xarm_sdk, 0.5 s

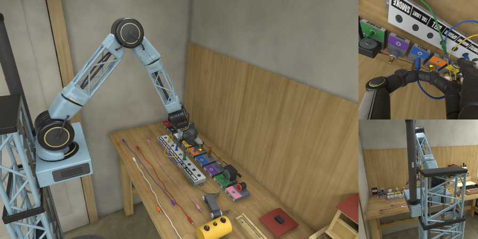R 762 -2 174, 50 9 -86, -40 91 -13, 0, tips 0 -11 158, 30 96 176, 0 7 161, -30 96 176. Base. Camera 112 -981 973, 42 77 -47, 89 -46 5
arm.set_servo_cartesian([761.9, -1.8, 174.3, -171.4, 29.3, -152.1])
arm.set_gripper_position(0)
arm.move_thumb(0.0, -10.9, 158.5)
arm.move_index(30.3, 96.4, 175.7)
arm.move_middle(0.0, 6.9, 161.1)
arm.move_ring(-30.3, 96.3, 175.7)
base.move(0.0, 0.0, 0.0)

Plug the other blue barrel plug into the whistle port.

arm.set_servo_cartesian([814.8, 19.0, 110.8, -179.7, 34.2, -162.6])
arm.move_thumb(0.0, 12.9, 139.4)
arm.move_index(30.3, 94.8, 176.4)
arm.move_middle(0.0, -30.2, 127.1)
arm.move_ring(-30.3, 94.8, 176.4)
